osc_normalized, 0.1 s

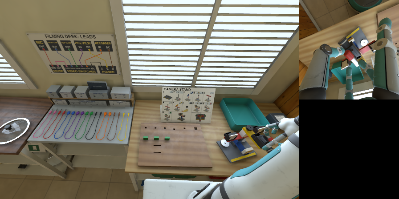R 380 -448 1100, 8 2 -100, 96 26 8, 52, tips 0 -33 146, 102 -33 138, 20 28 147, -21 29 146, -102 -33 138. Base. Camera 22 187 1720, 70 3 -71, 4 -100 0

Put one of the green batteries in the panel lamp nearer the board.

[-0.002, 0.001, 0.003, 0.000, 0.000, 0.000, 0.34, 0.000, 0.000, 0.000, -0.006, 0.007, 0.003, 0.000, 0.000, 0.000, 0.000, 0.000, 0.000, -0.006, -0.002, -0.005, 0.000, 0.000, 0.000]
